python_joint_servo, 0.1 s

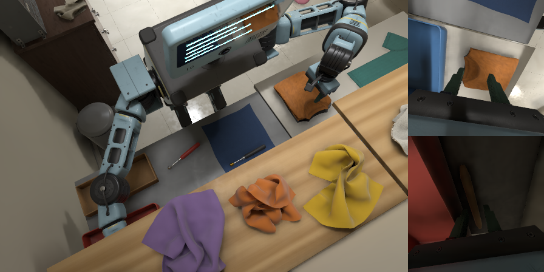R joints 114 45 -85 44 74 -88 -91, 625 -547 41, -5 -21 -98, 100 0 -5, 33. L joints 137 80 -85 138 107 -101 -31, 336 330 190, 0 0 -100, -100 1 0, 50. Torso joints 334. Base. Camera 610 -234 1045, -35 13 -93, 47 88 -6
right.servo_j([1.983, 0.785, -1.477, 0.765, 1.292, -1.537, -1.585])
right.gripper.move(0.033)
left.servo_j([2.383, 1.393, -1.478, 2.409, 1.860, -1.768, -0.536])
left.gripper.move(0.050)
torso.move(0.334)
base.move(0.000, 0.000, 0.000)

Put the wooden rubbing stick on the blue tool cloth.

right.servo_j([1.976, 0.781, -1.476, 0.757, 1.291, -1.530, -1.588])
